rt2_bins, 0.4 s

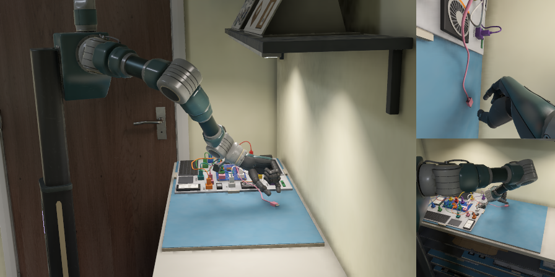R 527 -432 61, 17 -71 -68, 98 21 2, 13, tips 15 27 124, 15 67 125, 6 43 74, -10 40 66, -22 39 59. Camera -222 -1780 593, 36 91 -23, 93 -37 -3

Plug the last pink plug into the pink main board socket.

0 129 131 109 125 129 121 220 128 128 128 128 128 128 128 128 128 128 128 128 128 128 128
